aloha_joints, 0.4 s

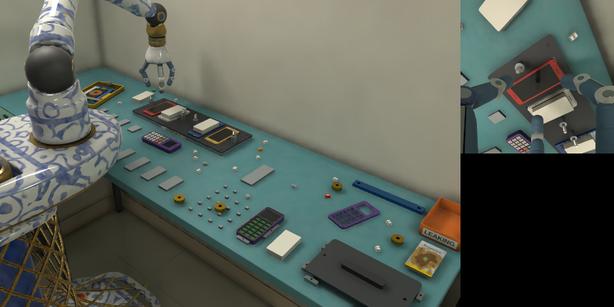R joints -50 58 -48 84 48 59 55, 564 192 902, 0 1 -100, 43 -90 -1, 70, tips 0 -43 146, 37 21 146, -37 22 146. Torso joints 582. Base. Camera -449 -952 1516, 67 54 -51, 63 -77 2
[-0.873, 1.017, -0.839, 1.471, 0.838, 1.033, 0.959, 0.49, 0.000, -0.043, 0.146, 0.037, 0.021, 0.146, -0.037, 0.022, 0.146, 0.582, 0.000, 0.000, 0.000]

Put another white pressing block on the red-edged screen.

[-0.877, 1.155, -0.757, 1.108, 0.766, 1.140, 0.810, 0.49, 0.000, -0.043, 0.146, 0.037, 0.021, 0.146, -0.037, 0.022, 0.146, 0.582, 0.000, 0.000, 0.000]
